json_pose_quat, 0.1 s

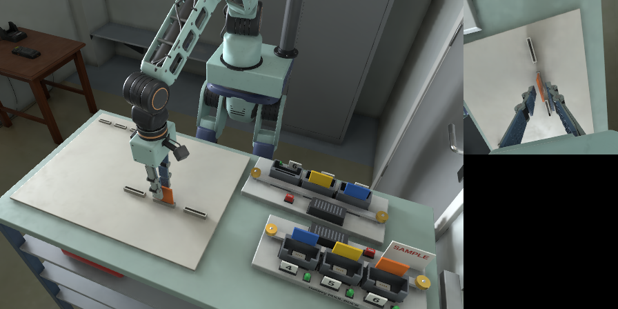R 591 -32 958, -1 -1 -100, 100 -4 -1, 27. Base. Camera 1070 284 1616, -69 -20 -70, -32 95 5
{"arm": {"position": [0.591, -0.032, 0.958], "rotation": [0.000, -0.721, -0.693, 0.004], "gripper": 0.027}, "base": [0.000, 0.000, 0.000]}

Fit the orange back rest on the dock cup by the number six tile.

{"arm": {"position": [0.591, -0.031, 0.954], "rotation": [0.000, -0.721, -0.693, 0.003]}}
